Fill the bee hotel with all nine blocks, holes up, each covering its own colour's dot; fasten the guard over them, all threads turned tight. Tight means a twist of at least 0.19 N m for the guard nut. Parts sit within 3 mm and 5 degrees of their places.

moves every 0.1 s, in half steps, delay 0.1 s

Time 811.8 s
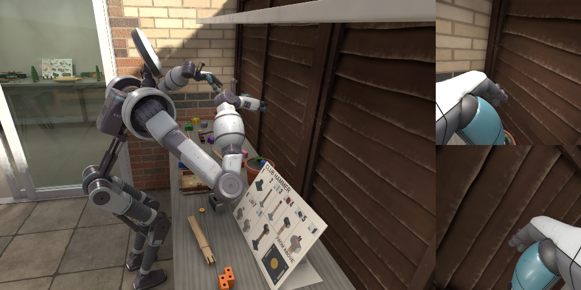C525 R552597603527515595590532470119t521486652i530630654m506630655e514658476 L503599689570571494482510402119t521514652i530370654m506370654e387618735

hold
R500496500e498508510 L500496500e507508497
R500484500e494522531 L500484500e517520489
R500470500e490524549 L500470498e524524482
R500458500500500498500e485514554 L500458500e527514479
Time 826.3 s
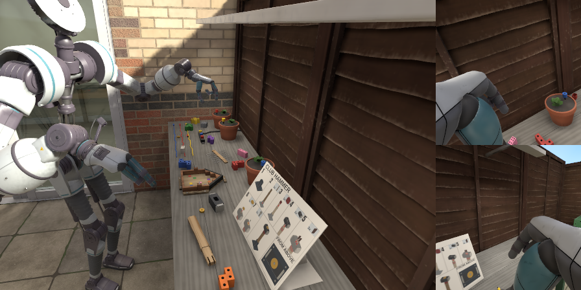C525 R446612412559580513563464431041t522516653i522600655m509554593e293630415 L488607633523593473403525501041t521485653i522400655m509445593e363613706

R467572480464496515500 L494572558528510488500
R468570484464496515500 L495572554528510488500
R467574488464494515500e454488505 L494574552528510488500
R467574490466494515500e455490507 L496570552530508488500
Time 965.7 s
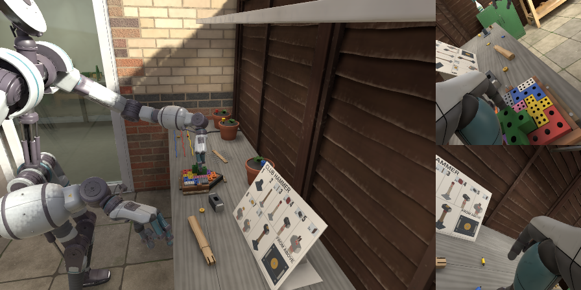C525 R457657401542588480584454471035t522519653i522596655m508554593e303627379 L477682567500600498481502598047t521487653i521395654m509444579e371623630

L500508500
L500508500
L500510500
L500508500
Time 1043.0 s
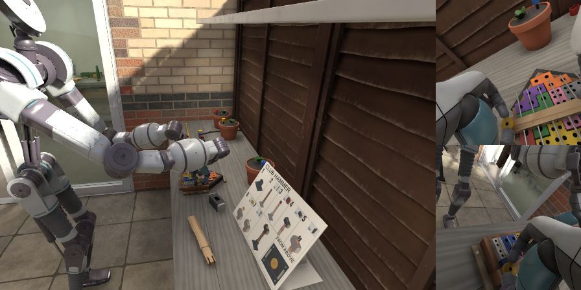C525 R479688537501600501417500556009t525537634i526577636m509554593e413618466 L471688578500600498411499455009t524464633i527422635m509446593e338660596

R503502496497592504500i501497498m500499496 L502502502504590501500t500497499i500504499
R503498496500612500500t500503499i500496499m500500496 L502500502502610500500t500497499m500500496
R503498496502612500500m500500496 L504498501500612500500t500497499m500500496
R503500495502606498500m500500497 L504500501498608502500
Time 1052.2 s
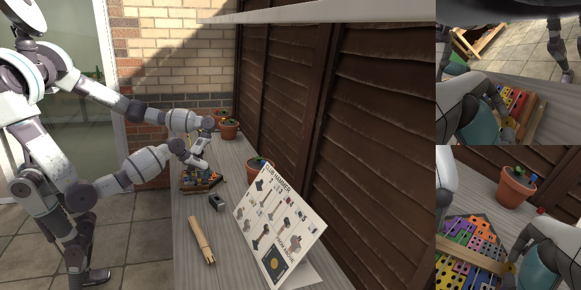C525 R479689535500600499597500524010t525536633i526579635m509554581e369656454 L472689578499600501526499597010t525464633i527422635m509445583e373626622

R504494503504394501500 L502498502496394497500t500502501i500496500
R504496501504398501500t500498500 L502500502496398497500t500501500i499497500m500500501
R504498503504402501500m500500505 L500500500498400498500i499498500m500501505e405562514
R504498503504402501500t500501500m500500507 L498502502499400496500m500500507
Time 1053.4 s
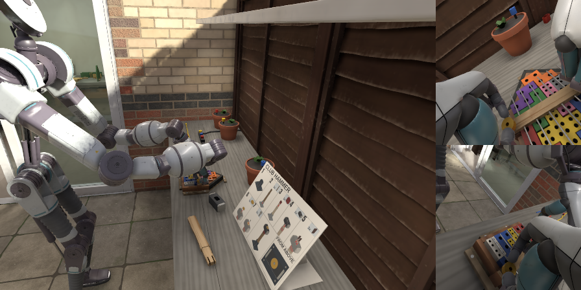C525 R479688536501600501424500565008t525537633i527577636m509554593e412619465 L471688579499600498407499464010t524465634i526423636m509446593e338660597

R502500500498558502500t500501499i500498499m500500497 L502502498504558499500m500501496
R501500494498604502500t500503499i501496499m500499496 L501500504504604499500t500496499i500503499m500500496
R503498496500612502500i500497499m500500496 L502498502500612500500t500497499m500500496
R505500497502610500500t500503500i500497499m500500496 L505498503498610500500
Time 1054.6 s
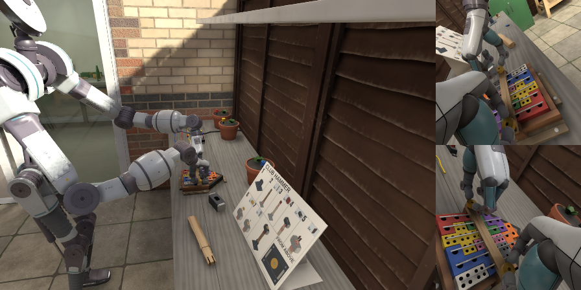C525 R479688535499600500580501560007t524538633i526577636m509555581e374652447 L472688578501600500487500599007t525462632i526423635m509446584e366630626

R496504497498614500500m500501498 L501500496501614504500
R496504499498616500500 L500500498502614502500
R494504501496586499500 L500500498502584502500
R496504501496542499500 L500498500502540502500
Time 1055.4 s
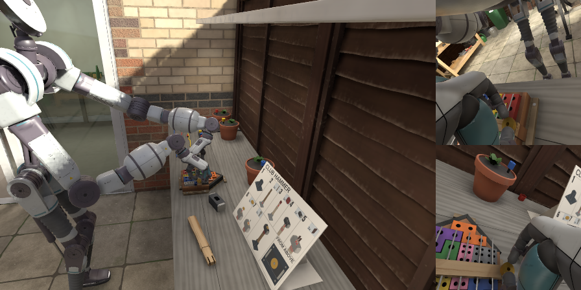C525 R479687535500600500597500476008t524538633i526576635m509556578e364660472 L471688577500600500567500574007t524462633i526423635m509446585e387615612

R499504504500498500500t500499500i500500501e507498487 Lt500500499i500499500
R501506504500466500500i500501500e515492446 L502504500500468500500t500501500e478514528
R504504503500422500500 L502504500500424500500t500502500i500499500
R504500501500394500500t500498500i500501499 L501502504500394500500t500502500i500499500
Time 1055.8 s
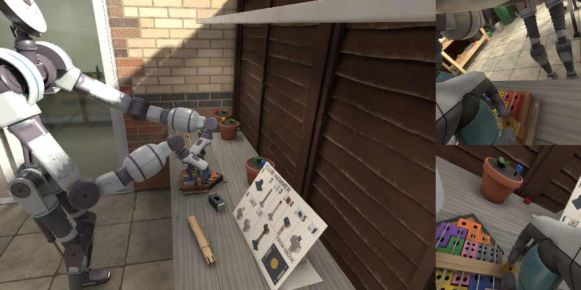C525 R479688535500600499600500501010t525537633i526578636m509556578e367658462 L472689577500600501548499588009t524463633i526422635m509446585e382618617

R502496500502388498500t500497500i500502500 L499500504498386498500t500503500i500498500
R504496501504390499500t499495501i499504500 L501500504498390498500t500503500i499496500
R504496501504396501500t500497500 L500500502496396497500t500502500
R504498501504400503500t500499500i500503500m500499502 L500500500497400495500m500500503e400564529
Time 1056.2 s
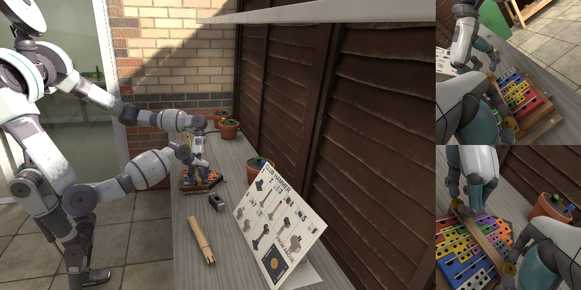C525 R479688536501600498572501570016t524532633i526581636m509556578e378648442 L472688578499600502474498597013t524466633i526418635m509446585e362632629

R504500503504402503500t500501500m500499507 L498500500497400495500m500500506e400582488
R503498505504402503500m500498509 L498502502499400496500m500500506e409584463
R501496504504400503500t500501500m500499509 L496502501498400498500t500500501m500500504
R501496504502398502500m500500507 L498498502501398496500m500500502e436562444
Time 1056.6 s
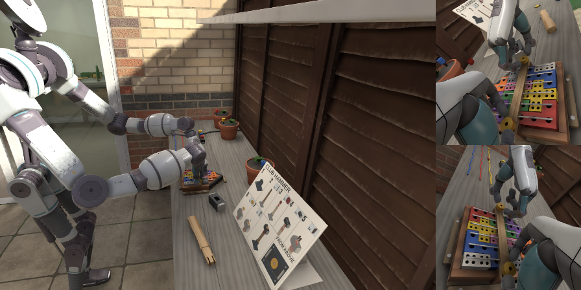C525 R479688536501600499511501599015t524533633i526583636m509554588e393636440 L472689579499600500418499557014t524466633i526418635m509446591e345647625

R501498506502394502500t500504500i500496500m499501505 L498500500501396496500t500497500i500503500m500500502
R498500508502390502500t500505500i500495500 L498502498503392496500t500495500i500505500
R496500507500388502500i501495500 L496500499502388498500
R496498507498384500500i501495500 L496498497502384498500t501502500i501505500
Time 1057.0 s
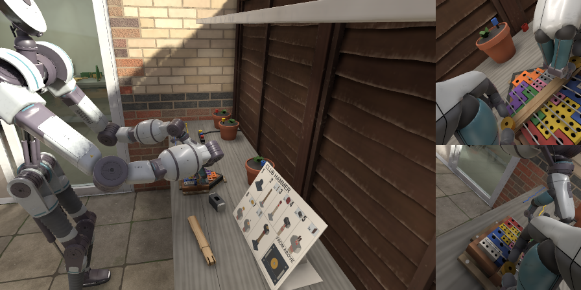C525 R479689536501600500440500580009t524537633i526579636m508554593e408624457 L471689579499600499401499486009t523463633i526422635m509446593e337658606

R499496504498424502500t500498499i500499499 L498498498504422499500t501501499i500500499m500500499
R501498504500510502500t500501498i500497498m500500498 L501502496504508499500t501498499i500501499m500500497
R502502498497582504500t500501499m501499496 L502504502504580499500t500498499m500501496
R501500494500610502500t500502499i500497499 L502500502502610500500t500497500i500502500m500500496
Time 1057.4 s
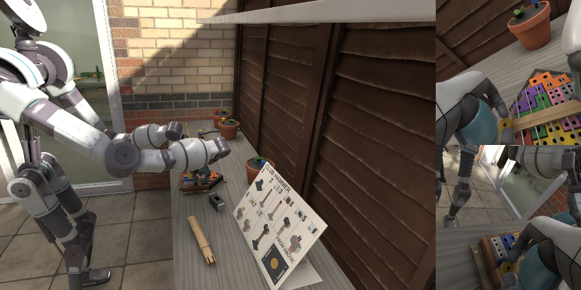C525 R479689537500600499435500576008t524537632i527577634m508554591e409622460 L471689579500600500402500479008t525463632i526423634m509446590e337659602

R503498496502612500500m500500496 L504496501500612500500t500497500i501503500m500500496
R503502496502608500500t500503500i500497500m500500497 L504498501498610502500t500496499i501504499m500500496
R503500496502604498500m500500497e417566436 L504500501496606501500m500500496
R501500496502600498500t501504500i501495499m500500497e410572461 L504500501496602501500i500504499
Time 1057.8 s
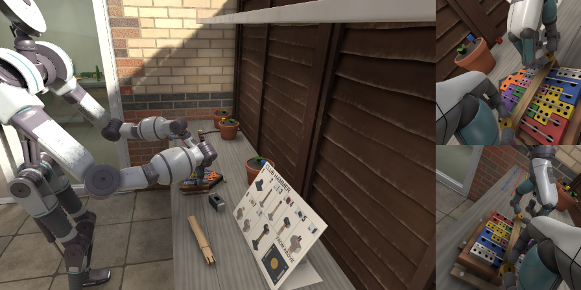C525 R479688536499600498505502600007t524538633i526576635m509554586e395635443 L471689579500600502415499553007t525463633i527423635m509446585e344647624

R499502496502600498500t501505499i501494498m500500497 L502500500496598501500t500496499m500499498
R499502496502598498500m500500497e421562496 L502500498495598503500m500499498
R499504496500598498500t501506498i501492497m500500497 L504500499497598504500
R498504498500600498500m500501497 L502500498497602504500t500495499i501505498m500500498
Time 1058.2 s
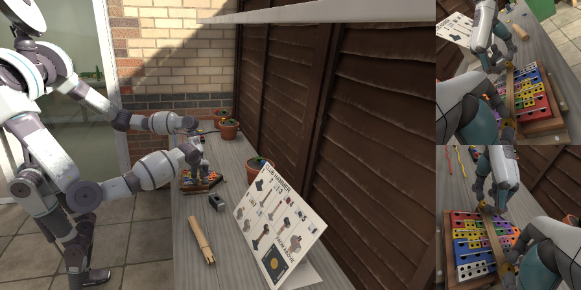C525 R479688536499600500567501574007t524538633i526576636m509554582e379647442 L472689578501600501468499595008t525462633i526423635m509445582e359636628

R496504497498606498500 L503500496497606504500
R496506499498610498500t501504498i501495498 L503500496499610504500t500497499i501504498m500500499
R496506499498614500500t500501499i500498499m500499501 L501500496500614502500t500499500i500501500m500500501
R496504501498596500500t500499500i500501500 L501498496500596502500t500501500i499500500
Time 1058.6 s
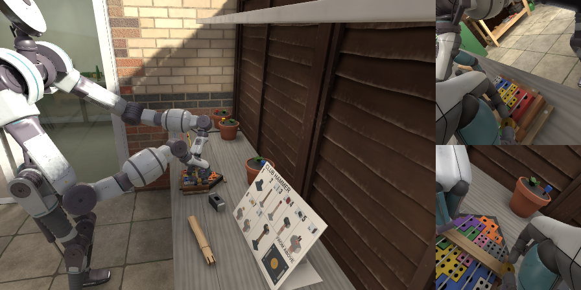C525 R479688535499600501600501507007t524538633i526576635m509555581e367658461 L471689578501600500542500591008t525462633i526423635m509445581e379622618

R498504502498518500500 L502498498502518502500i500499500
R502502502496436497500t500499500i500502500 L504500499502438502500t500502500
R503500496496394497500t500498500i500501500 L499502504500394502500t500502500i500499500
R504494501500388498500t500496501i499503500 L500498502498388500500t500504500i499497500
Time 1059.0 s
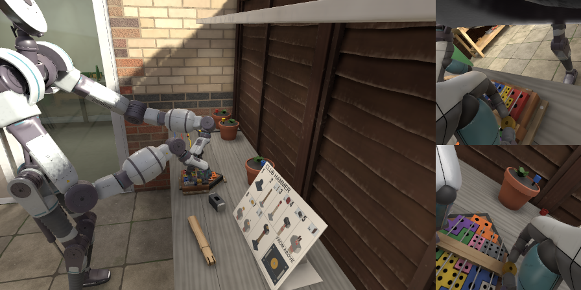C525 R479689535500600498596501528010t524536633i526579636m509554581e369657455 L472689578499600501522499598010t525464633i526421635m509445582e374626621

R504494503504392499500t500495500i499504500 L501498504498392498500
R504496503504398501500t500498500 L502500502498398498500t500501500i500497500m500500501
R504498503504400501500t500501500m500500505 L500500500498400498500i500498500m500500505e403566513
R504496503504402501500m500500508 L498500500499402496500t499500500m500500507e406576479
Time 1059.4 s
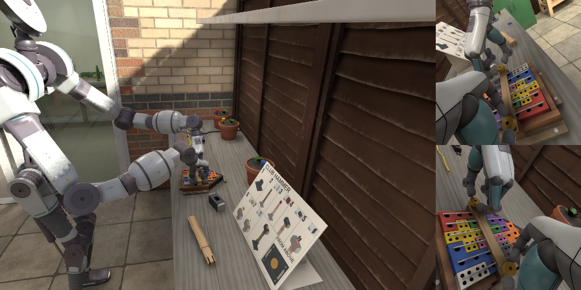C525 R479688536501600498553501585015t524533633i526583636m509554583e383644440 L472688579499600501451498587014t525466633i526418635m509445584e355638628

R502498502504402503500m500500508 L496502499499402496500m500500507
R501496504502400502500m500501506 L496500499499400496500m500500505e427568449
R501496506502396502500t500501500i500498500m500501504 L498500500501396496500t500499500i500502500m500500504
R500498508502392502500t500504500i501495500 L496502497500394498500t500495500i501505500
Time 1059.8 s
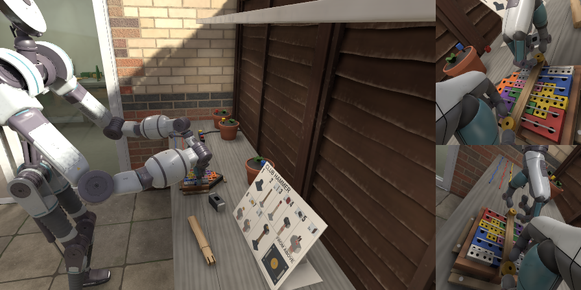C525 R479688536501600499485501599014t524534633i526583636m509554592e397633445 L471689579499600499406499535014t524466633i526418635m509446592e341652618

R499500506500390502500i501495500 L498500498502390498500
R499498506500386502500t500504500i501494500 L498498498502386498500i501505500
R497498505498388502500t500499500 L497498495505388497500t500502500i500501500
R499496504498456502500t500499499i500498499m500500499 L499500496504456499500t501499499i500502499m500500498
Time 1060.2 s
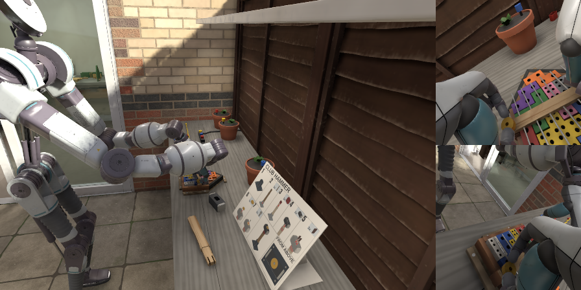C525 R479688536501600501420500560009t524537634i526577636m509555593e412619465 L471688579500600498409499459009t524463633i527423636m509446593e338661594

R502498502498544502500t500502498i500497497m500500496 L501502496504544499500m500501496
R503502495500600502500t500504498i500496498 L501502504504598501500t500497499i500504498
R503498496502612500500t500503499m500500496 L502500502502612500500i500503499m500500496
R503498496502610500500m500500496 L504498501498610500500m500500496
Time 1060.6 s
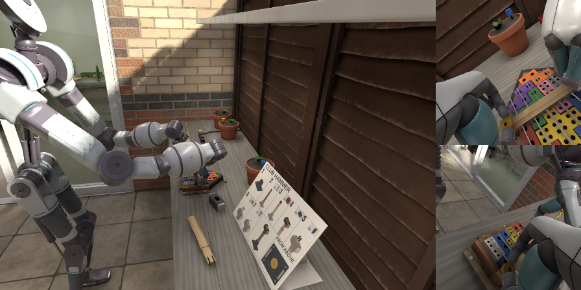C525 R479688536500600499458501591008t524537632i526576635m509555589e404628453 L471688579500600502400499507008t525463632i526423635m509446589e338657609

R503500495502606500500m500500496 L504500501496608501500t500497500i501504499m500500496
R503502496502602498500t501504499i501495498m500500496e418562443 L502500500496604501500m500499497
R501502494502600498500i501494498m500500497 L502500500496600501500
R499502496502600498500t501505499m500500497e420562482 L502502498496598501500i500503499
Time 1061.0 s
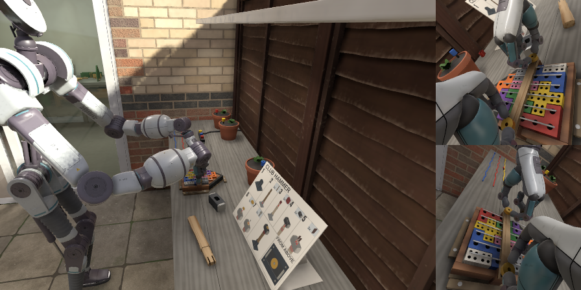C525 R479688536499600499529501596007t524538633i526576635m509555584e389640441 L471688578501600502430499571008t525463633i527423635m509445584e348644626

R499502496502598498500i501493497m500501497 L502502498497600504500
R499502496500598498500m500501497 L502502498497600504500
R496504497500602498500e425562558 L502500498499602504500
R496504497500608498500m500500498 L503500496500608502500
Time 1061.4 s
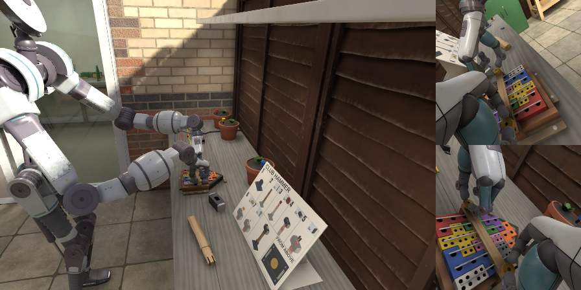C525 R479688535499600500584501555007t525538633i526576635m509556580e374652446 L471688578501600501492499600008t525462633i526423635m509445584e365632625

R496504499498612500500t500505498 L501500496500614502500
R496504499498616500500 L499502496499616504500
R496504501496592499500 L500500498501592504500
R496504501496550499500 L500500498502550502500
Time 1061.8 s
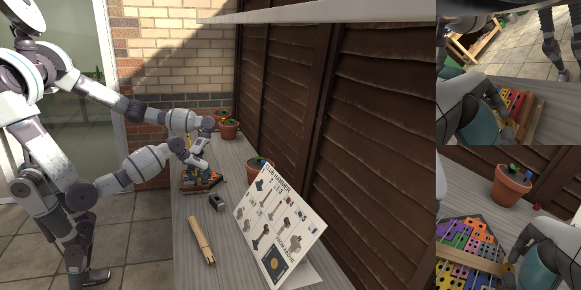C525 R479688535500600501599501483008t524538633i526576635m509556579e364660469 L471689577501600499562500578007t525462633i526423635m509445584e385617613

Lt499498499i501505498
Lt499497499i501506498m500500499
Lt500496499m500500498
R500500500500500500500 Li501507498m500500497
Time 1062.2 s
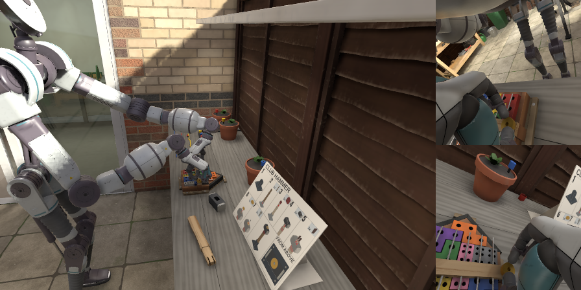C525 R479688535500600500597500477008t524538633i526576635m509556579e364660472 L471688577500600500567500574007t524462633i526423635m509445583e386616611

L502500500t500495498i501507497m500500497
hold
hold
Lm500499498
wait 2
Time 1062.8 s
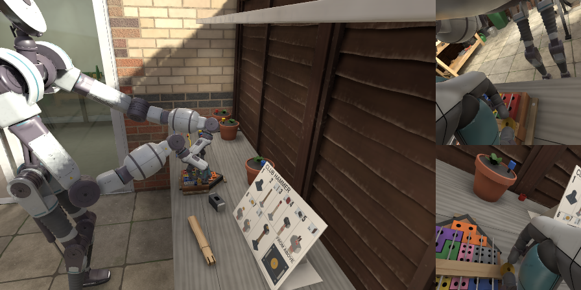C525 R479688535500600500597500477008t524538633i526576635m509556579e364660472 L471688577500600500567500574008t524462633i526423636m509444579e386616611

hold
Rt501504499i501495498 Lt500496499i501505498
R500502502t500501500i500499500e506498491 Lt500499500i500501500
R498504502t500499500i500501500e509496484 Lt500501500i500499500e505492503
L502502500
Rt500498500i500501500 Lt500502500i500499500
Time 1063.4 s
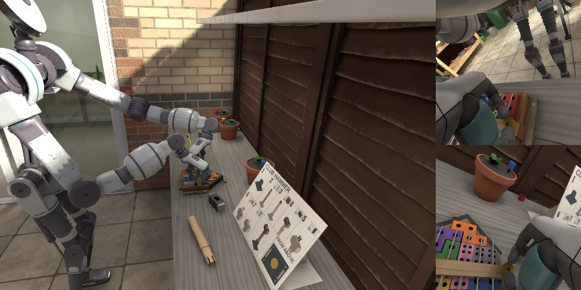C525 R479688535500600500597500477009t524537633i526577635m509556579e365659470 L472688577500600500567499574009t524462633i526422636m509444579e387615612

Rt500498500i500502500 Lt500502500i500499500
Rt500496500i499504500 Lt500504500i499496500
Ri499505500 Li499495500
Rt500498500 Lt500502500m500500502
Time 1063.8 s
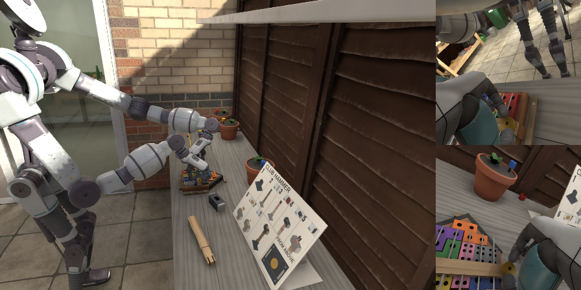C525 R478688535500600500597500477014t524533633i526581635m509556579e365659470 L472689578500600500567500574014t524466633i526418636m509444579e387615612

Rm500499506 Lm500501507
R502500500498490500500m500500507 L500500500500490500500m500502509
R502502500498450500500t500501500m500500507 L500502500500450500500m500501509
R504500499500408500500m500500507 L502504502500410500500i500501499m500500507
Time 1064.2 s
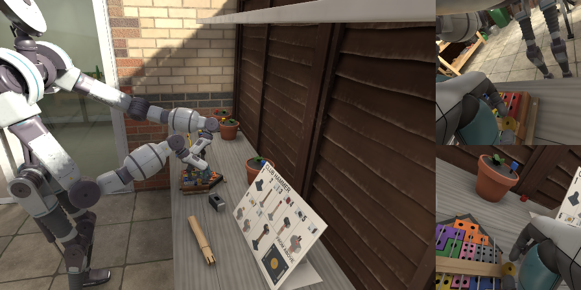C525 R479688536500600499599500490015t524533633i526583635m509555586e366659466 L472688577500600501557499582015t524466633i525417636m509446588e384617614

R503500496502388500500m500499506e543462368 L499502504498388500500
R504494501504388499500m500499505 L500498502498388498500
R502496500504394501500 L499498504498392498500m500500501
R502498500504398501500 L499502504496398497500
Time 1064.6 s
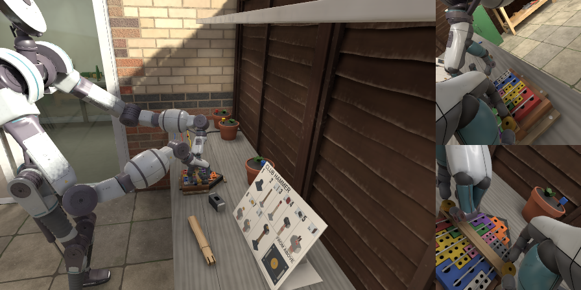C525 R479688536500600498579501562014t524534633i526583635m509554592e377649444 L472689578499600502484498599014t524466633i526417635m509445592e364632626

R504498501504400501500 L500502502497400495500
R504500501504402503500 L498502502499402496500e410562502
R502498502504402503500 L498500502499402496500
R502498502504402503500 L498500502499402496500
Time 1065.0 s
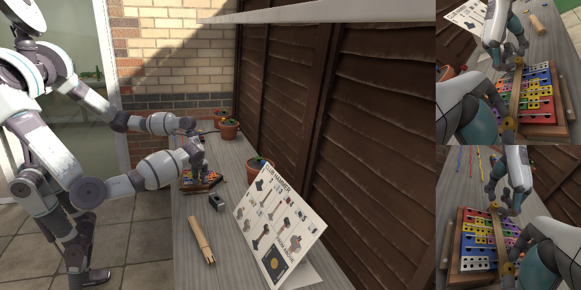C525 R479688536501600499521501598014t524534633i526583635m509554593e391637439 L472689579499600500424499565014t524466633i526417635m509446593e347643628

R499500504502402502500i500499500 L498500500501402496500t500499500e444562442
R499500506500398502500t500504500i500495500 L496500497500398498500t500496500i500504500
R497500504500392502500i501495500 L496500497502392498500t500495500
R499498504500386502500t500504500i501495500 L498498500502386498500i500504500
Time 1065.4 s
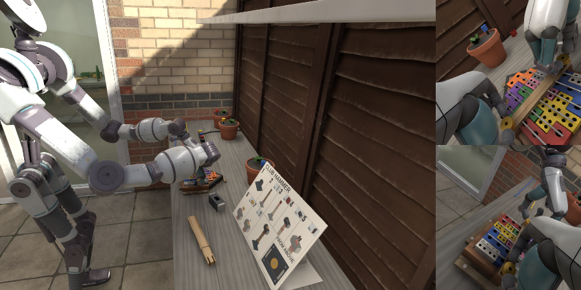C525 R479689536501600500451500587009t524537633i526579635m509554593e405626453 L471689579499600499400499500010t524464633i526420635m509446593e338655613

R497498504498386502500t500499500i500496500 L498498498504386499500t500503500i500505500
R497498504498448502500t500499499i500498499 L498500498504448499500t501501499i500501499
R502500500498536502500t500501499i500498499m500500497 L501500496504536499500t501499499i500501499m500500497
R502504492498596502500t501504499i501497499m500500496 L502502502504594499500t500496499i500502499m500501496
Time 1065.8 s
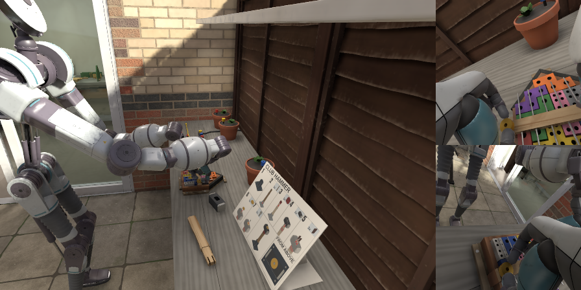C525 R479688537500600500425500566008t524537633i526576635m509554592e411620463 L471689579500600499406499467009t524464632i526423634m509445592e338659600

R501500494500612502500t500503499m500500496 L502498502502612500500m500500496
R503500495502610502500m500500496 L504498501500610500500m500500496
R503502495502604500500t500504499i500496499 L504500501498604502500i501503499m500500497
R501502494502600498500t501505499m500500497e418560439 L504502501496600501500t500498500m500500497
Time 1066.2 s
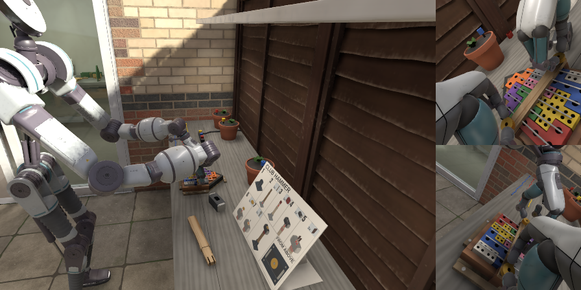C525 R479688536499600499491501600007t524537633i527576635m509554586e398632445 L471689579500600502408499540008t524463632i526423635m509446586e342649623

R499502494502598498500i500495498m500500497 L502500500496598501500t500497500i500504499
R499502494502596498500t501506498i501494497m500500496e424558474 L502500498496596501500m500500498
R499504496502596498500i501493497 L502502498497596504500
R498504498500596498500t501506498i501492497m500501497 L502502498497598504500
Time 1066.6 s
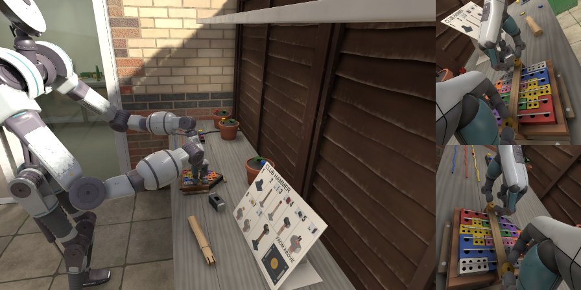C525 R479688536499600500556501583007t524538633i526576636m509554582e383644439 L472688578501600501454499589007t524462633i526423635m509446584e355637630

R496504497500600500500m500501497 L502500498500602502500
R496504497500606500500 L500502498500606502500
R496506499498612500500 L500502498500612502500
R496506499498614500500 L500500498501616504500
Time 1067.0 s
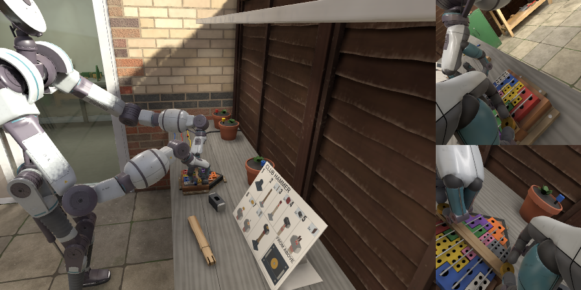C525 R479688535499600501597501525007t524538633i526576636m509555579e370655453 L472689578502600500525500597007t524462633i526423635m509446584e374624622

R494506501498604500500 L500500498501604504500
R496506501496564499500 L500498498501562504500
L500500500502524502500
R498504502496504499500
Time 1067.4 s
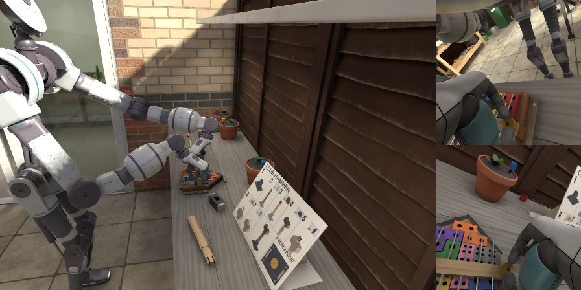C525 R479688535500600501597500477007t524538633i526576636m509555579e366659469 L471688577500600499567500574007t524462633i526423635m509446584e387615612

hold
hold
R500500500500500500500
hold
hold
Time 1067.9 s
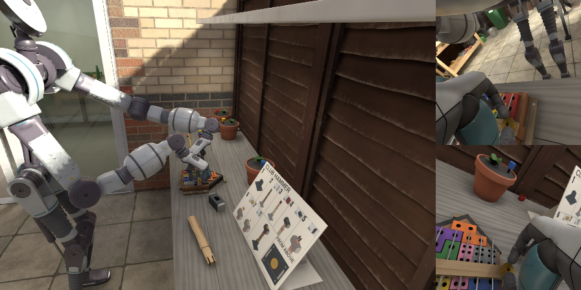C525 R479687535500600500597500477007t524538634i526576636m509555579e366659469 L471688577500600500567500574007t524462633i526423635m509446584e387615612

hold
R500504502t501505498i501495498m500501499e505496493 L502500500t500498499i500503499m500500501
R500506502500492500500t500502499i500498499m500500499e511494476 L502502500500492500500t500499500i500501500m500500501e498496508
R500506502500454500500t500499500i500501500m500499500e518488432 L504502501500454500500t500501500i500499500m500500499e468522538
R502506502500412500500m500499501 L504504503500412500500m500500499
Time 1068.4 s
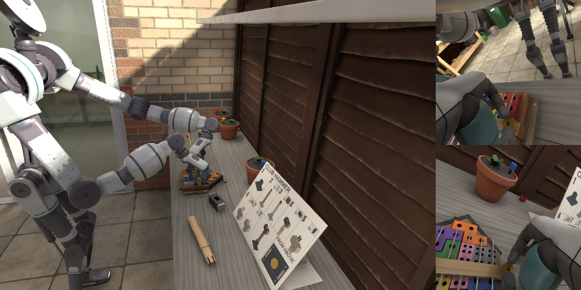C525 R479688535500600500599500488008t524537634i526576636m509555579e368658463 L472688577500600501558499581007t524462633i526423635m509446584e385616614

R502504500500390500500t500498500i500501500 L501506504498390500500t500502500i500499500
R502500500502388500500i500501500 L501500504498388498500t500502500i500499500
R504496501504394501500t500496500i500503500 L499498504499394496500t500504501i499497500
R504498501504400501500t500496500i499506500m500500504 L499500504497400495500t500503500i499496500
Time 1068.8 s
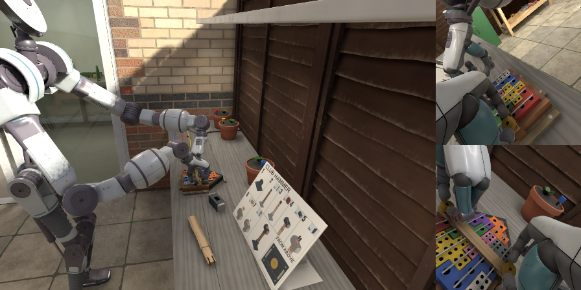C525 R479688536500600498580501560011t524535633i526579636m509555580e378648442 L472689578499600502486498599011t524465633i526421635m509446584e366630628

R502498500504404501500t500498500m500500507 L500502502497404495500m500500501e405562524
R502498500504406503500i499502500m500500507 L500500500496406497500i500498500m500500505e409576484
R502498502504406503500m500500507 L498500500498404498500m500500507e415576465
R502500502502402502500t500501500i500499499m500500506 L496502501500402498500m500500506
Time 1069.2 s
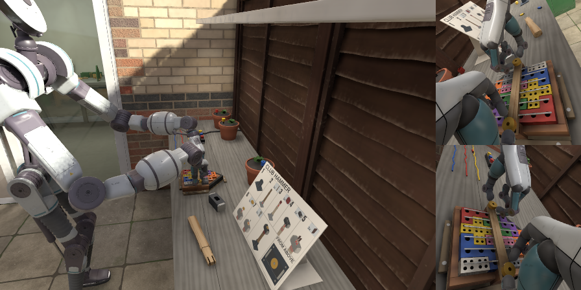C525 R479688536501600499526501597015t524533633i525583636m509554588e391636437 L472689578498600500428499569014t524467633i526417635m509446588e348643627

R499500504502398502500m500500505 L498500502501400496500m500500505e438562445
R499500506502394502500t501504500i501496500 L498500500501396496500t500497500i500504500
R499500506500392502500t501505500i501495500 L496502499503390496500t500495500i500505500
R499498506500388502500i500495500 L496498499503386496500i500505500
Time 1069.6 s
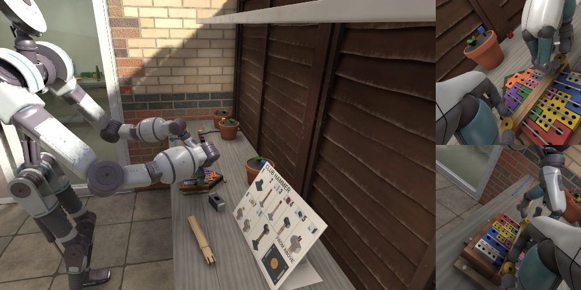C525 R479689536501600500455500589010t524536634i526579635m509554593e405626451 L471689579499600499400499504011t524464633i526421635m509446593e338655613

R497498504498384502500t500498500i500498500 L496498497502384498500t500501500i500500499
R497498504498430502500t500500499i500498499m500500499 Lt501500499i500501499m500500499
R502500502498518502500m500500497 L503502496506518499500t501499499i500502499m500500497
R501502496498588502500t500503499i501497499m500499496 L502502502506586499500t501497499i501503499m500501496
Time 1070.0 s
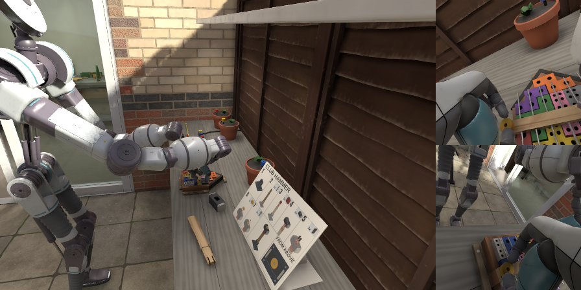C525 R479688537501600500423500563008t524537633i526577635m509554592e412618463 L471689579500600499407499463009t524464633i526423634m509446592e338660598

R501500494500612502500t500503499i500497499m500500496 L500498502502612500500m500500496
R503498495502612500500m500500497 L504498503498612500500t500496499i500503499m500500497
R505500495502608500500t501503499i501496499m500501498 L506498501496608501500i500504499m500500497
R503502496504604499500t501504499m500500498e420558429 L504500501496604501500t499498500i500503500m500499497
